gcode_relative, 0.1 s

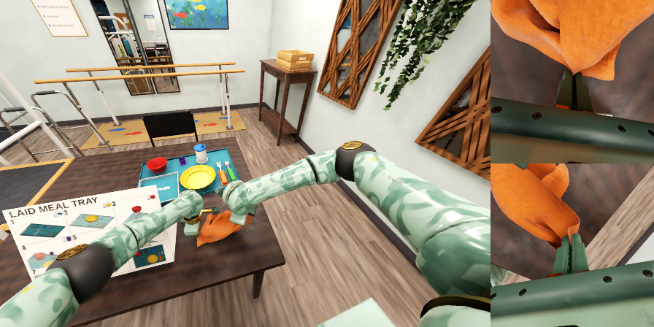R 471 -134 136, 35 -17 -92, 73 -57 38, 2. L 518 64 14, 3 9 -100, -97 23 0, 3. Base. Head -18 40. Camera 132 -27 678, 73 -24 -64, -31 -95 0

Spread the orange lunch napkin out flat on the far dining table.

T1 G91 G1 X-0.3 Y-8.2 Z4.1 A1.1 B2.4 C0.2 S5.5
T2 G91 G1 X0.0 Y0.0 Z0.0 A0.0 B0.0 C0.0 S6.0
